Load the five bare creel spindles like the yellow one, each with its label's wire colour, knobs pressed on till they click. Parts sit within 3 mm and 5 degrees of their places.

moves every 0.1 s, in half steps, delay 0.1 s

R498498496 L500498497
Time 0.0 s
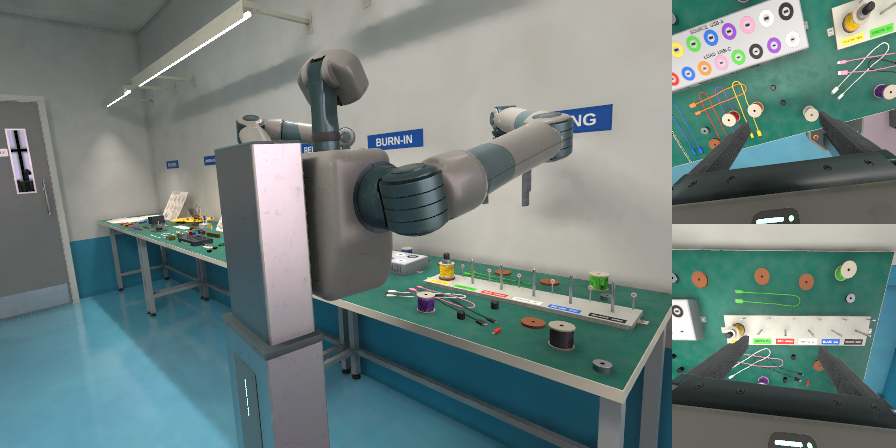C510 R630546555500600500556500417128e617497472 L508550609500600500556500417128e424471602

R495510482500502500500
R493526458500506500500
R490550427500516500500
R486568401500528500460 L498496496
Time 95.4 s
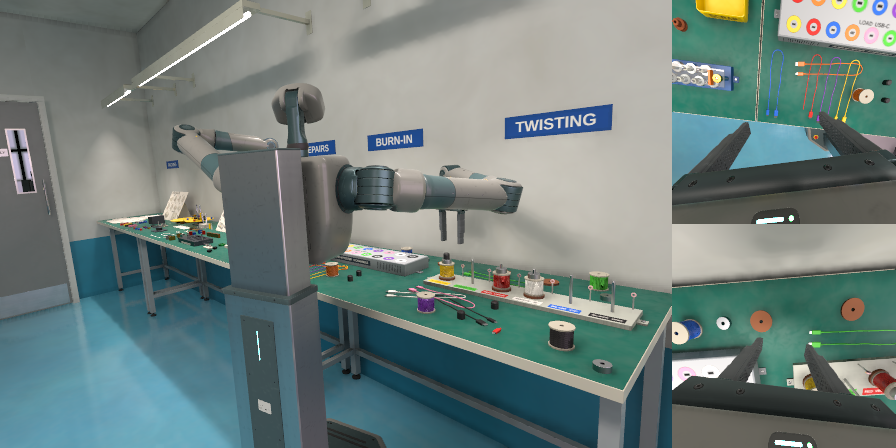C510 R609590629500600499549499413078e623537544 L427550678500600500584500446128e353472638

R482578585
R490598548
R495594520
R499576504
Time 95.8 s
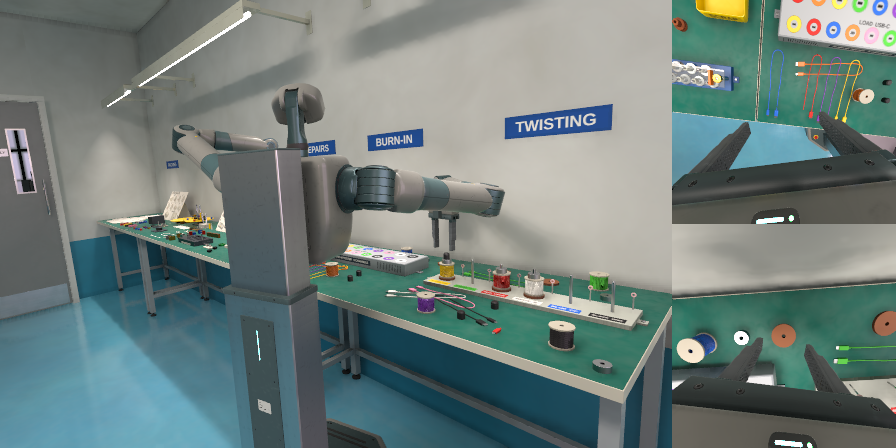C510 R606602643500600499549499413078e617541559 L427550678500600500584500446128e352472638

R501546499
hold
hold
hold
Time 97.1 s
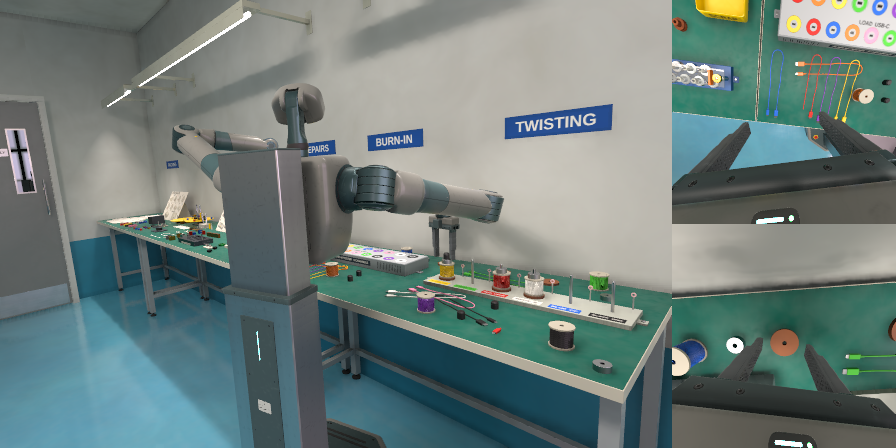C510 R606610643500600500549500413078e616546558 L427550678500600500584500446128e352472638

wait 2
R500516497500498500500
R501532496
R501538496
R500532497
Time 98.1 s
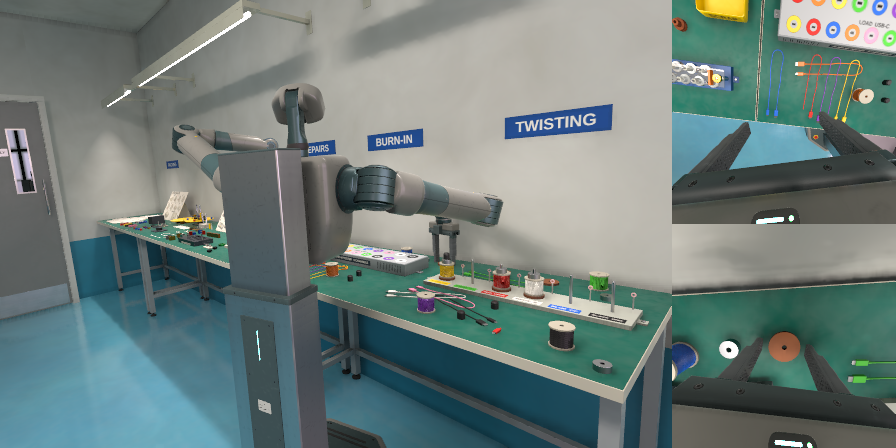C510 R606616643500600500550500413078e615549558 L427550678500600500584500446128e352472638

R500500497500500500460
R500500497500500500460
R500500497500500500460
R500500497500500500490
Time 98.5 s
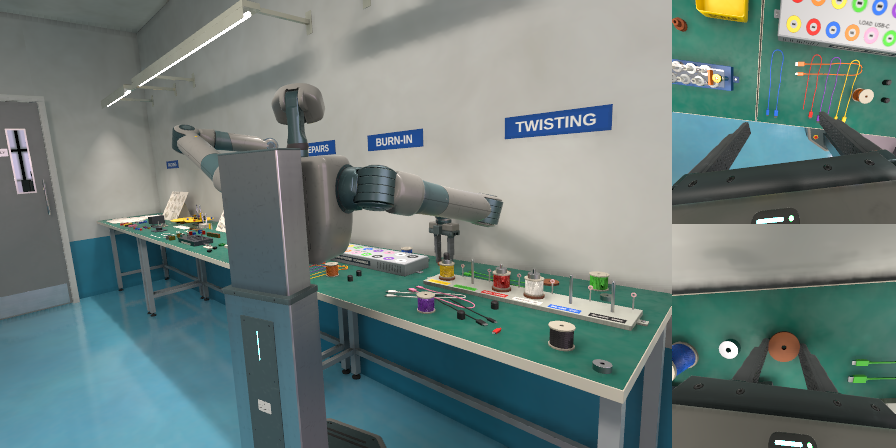C510 R606617643500600500550500413055e615549558 L427550678500600500584500446128e352472638

R500500497501500501490
R501500499501500501490
hold
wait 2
R500500497
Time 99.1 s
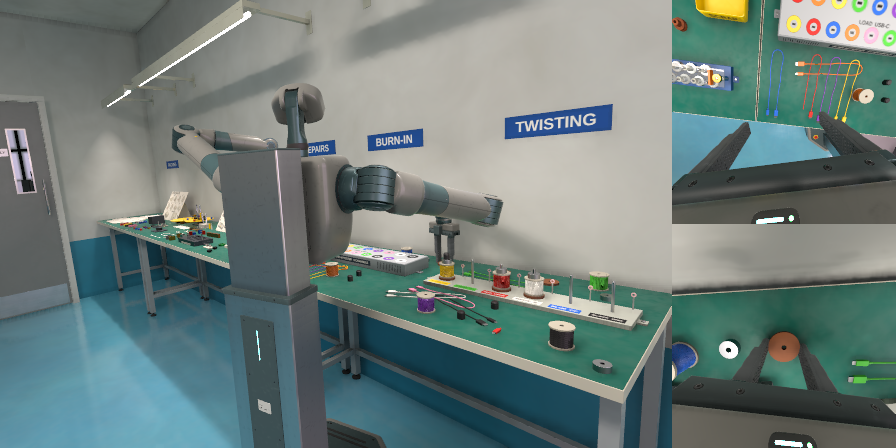C510 R606617643500600500550500413055e615549558 L427550678500600500584500446128e352472638

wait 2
R500474497
R500446497
R501406496
R500384489
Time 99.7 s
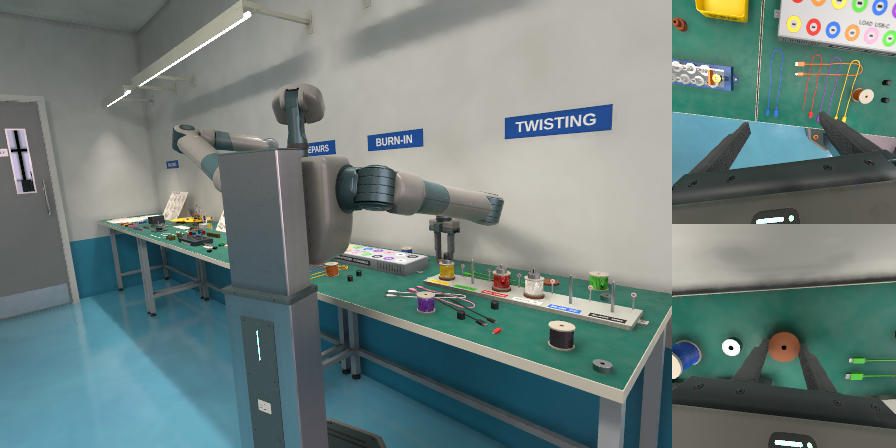C510 R606612643500600500550500413055e615548558 L427550678500600500584500446128e352472638

R501376467
R501384441
R503406409
R504432385
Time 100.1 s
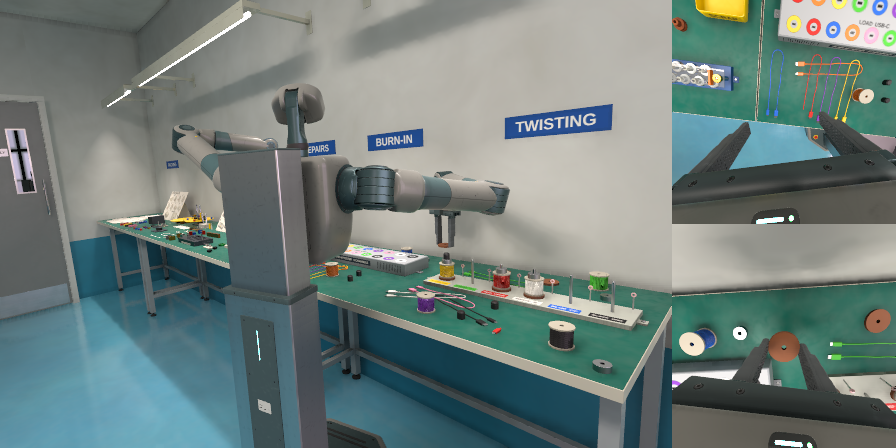C510 R606594638500600501550501413055e619539555 L427550678500600500584500446128e352472638

R505458370
R505478361
R504490357
R504496357
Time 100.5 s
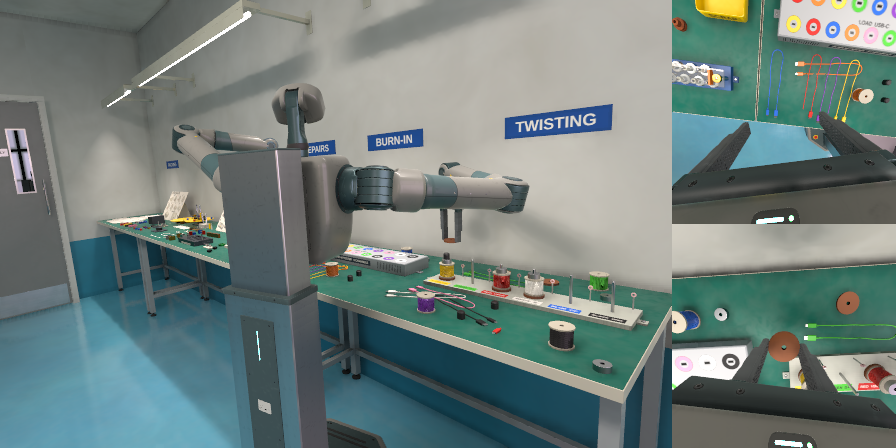C510 R607587621500600501550501413055e625536538 L427550678500600500584500446128e352472638

R502498356
R502498356
R502498356
R502500358
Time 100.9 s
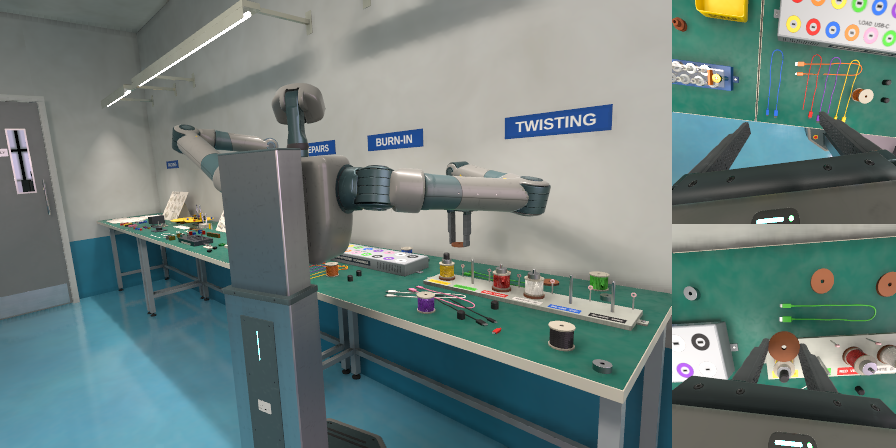C510 R608586596500600501550501413055e629535517 L427550678500600500584500446128e352472638

R502504361
R503506373
R502510397
R500512425
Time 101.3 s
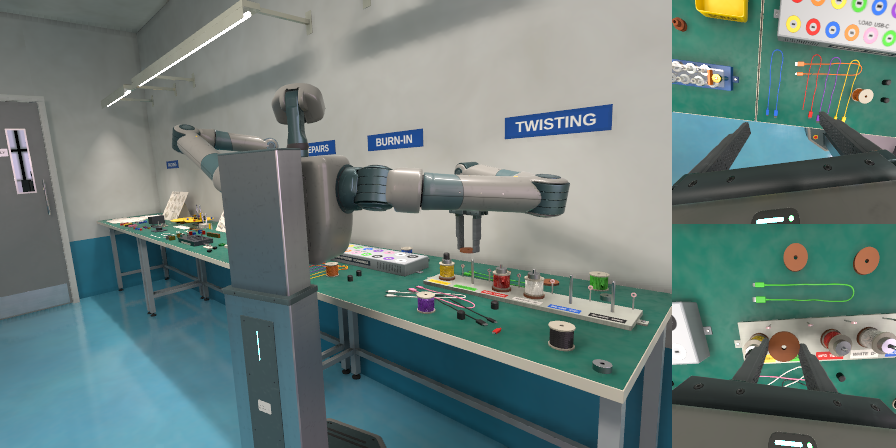C510 R608587575500600501550501413055e629533495 L427550678500600500584500446128e353472638

R500510456
hold
hold
hold
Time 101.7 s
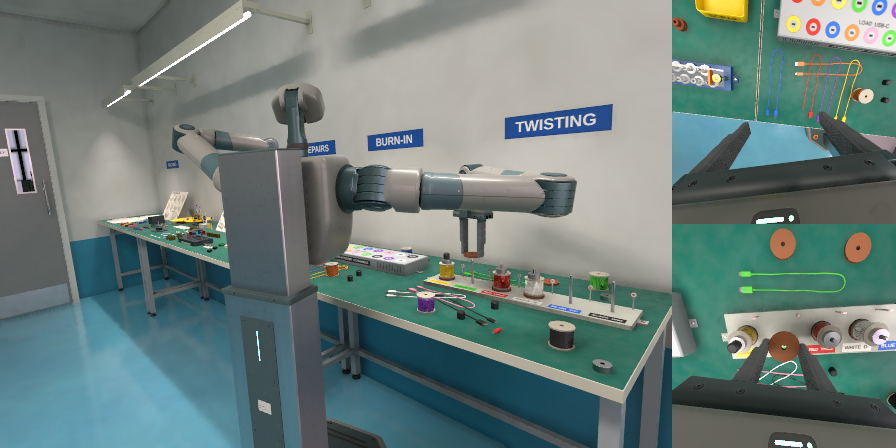C510 R609589567500600500550501413054e627531485 L427550678500600500584500446128e353472638

hold
hold
hold
R497498500
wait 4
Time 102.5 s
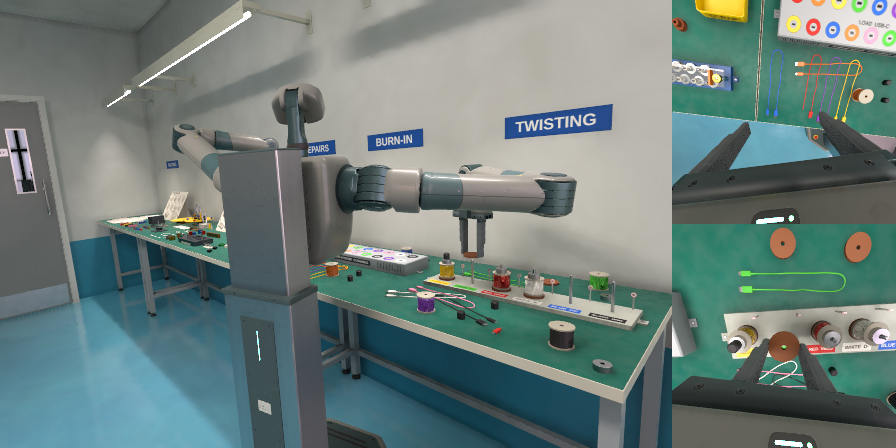C510 R608589567500600500550500413054e627531485 L427550678500600500584500446128e353472638

R499508499
R499516499
R497524497
R497530497
R499548499
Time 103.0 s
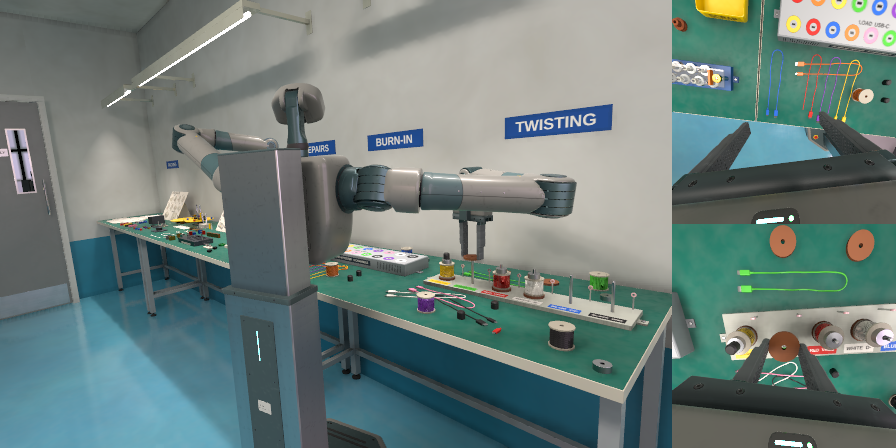C510 R608592567500600500550500413054e627532485 L427550678500600500584500446128e353472638

R499568499
R499590499
R499600499
R499588499
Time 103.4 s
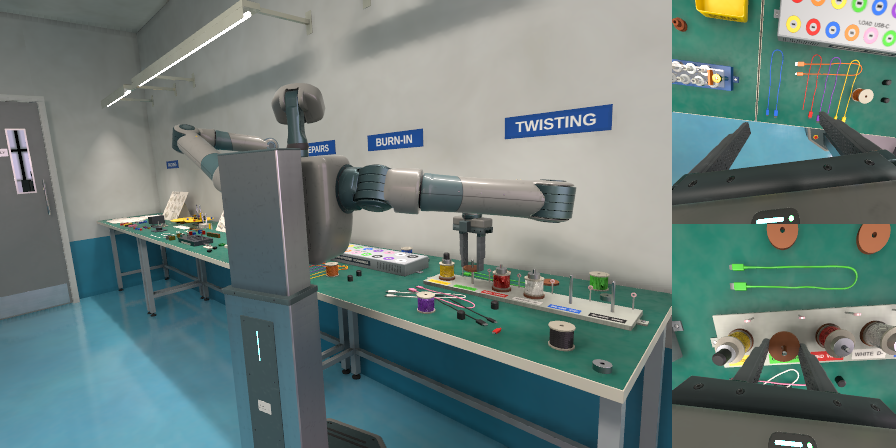C510 R608603567500600500550500413054e627535484 L427550678500600500584500446128e353472638

R499564499501500499500
R499534499
R499514499
hold
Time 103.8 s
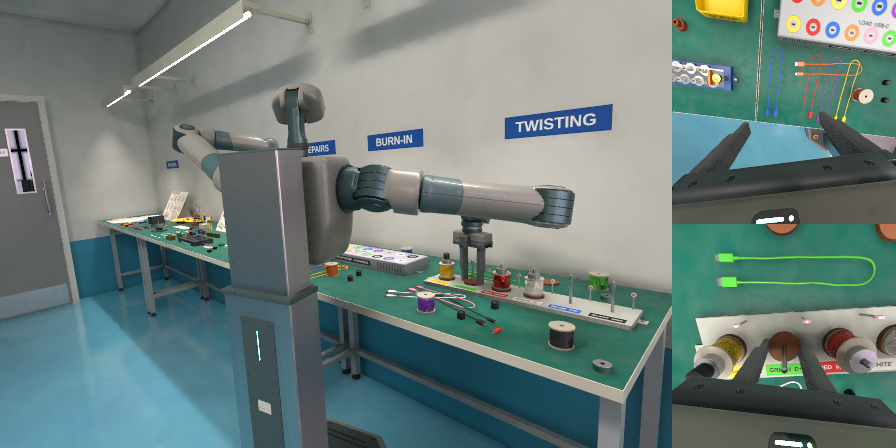C510 R608613567500600500550500413054e626539484 L427550678500600500584500446128e353472638

R499500499
hold
hold
R499500499500500500516
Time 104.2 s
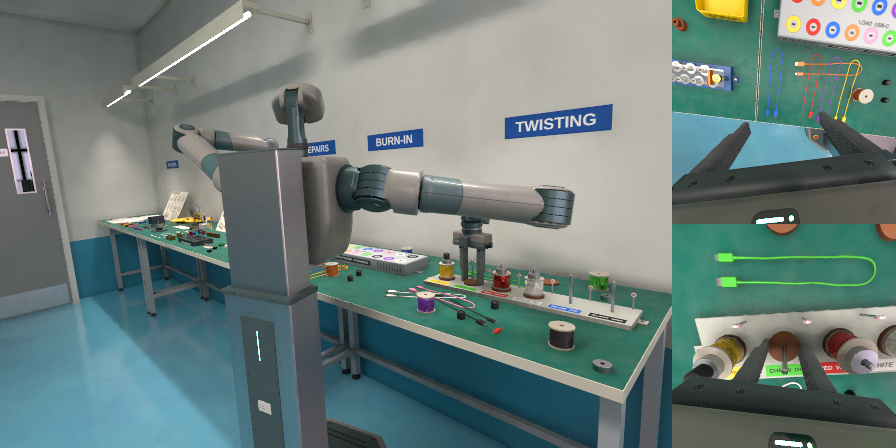C510 R608613567500600500550500413054e626539484 L427550678500600500584500446128e353472638

hold
hold
hold
R499482499
R499454499e503482503
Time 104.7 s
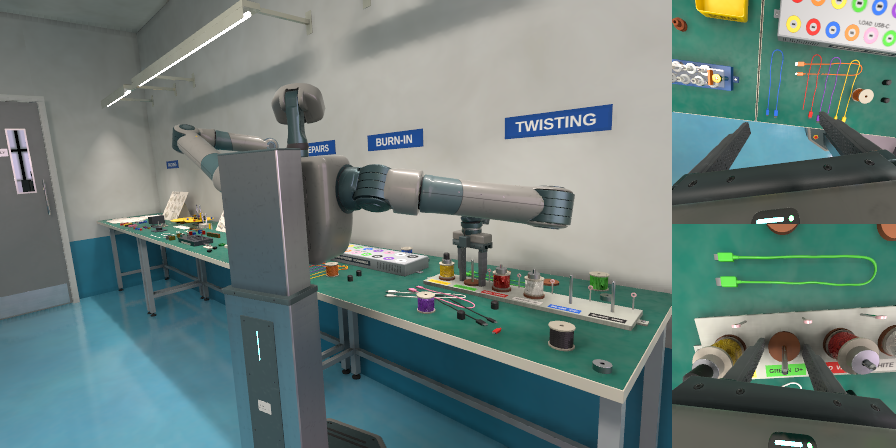C510 R608613567500600500550500413070e626539484 L427550678500600500584500446128e353472638

R497418500e506468500
R496386502
R479372510
R454376525
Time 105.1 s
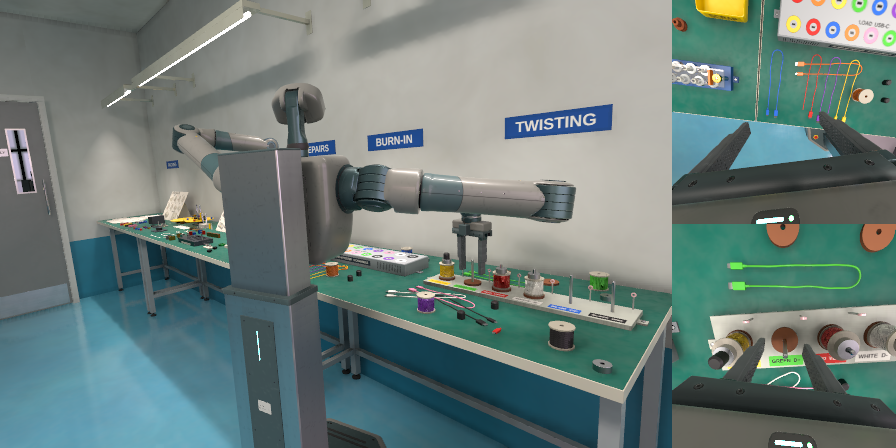C510 R608601568500600501550500413070e627535484 L427550678500600500584500446128e353472638

R423400543
R400430556
R380462565
R370486567e506514647
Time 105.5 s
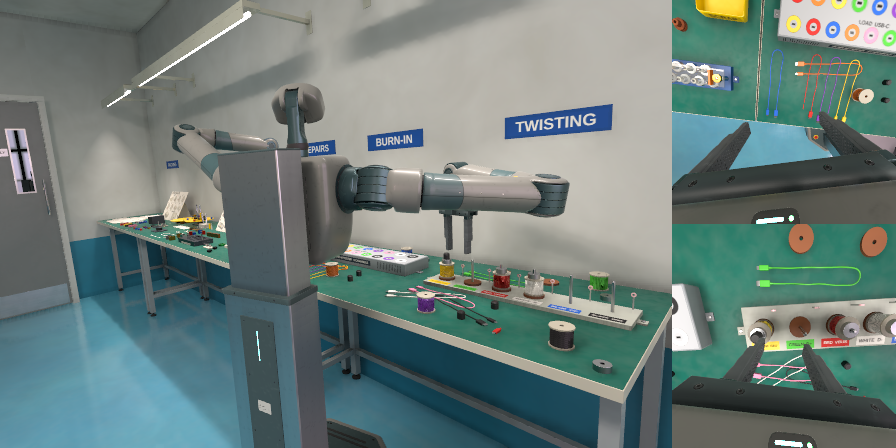C510 R596585575501600501550500413070e629533495 L427550678500600500584500446128e353472638

R366500566499500501472
R363506563e490508656
R361510561e478496662
R360510560e469494663
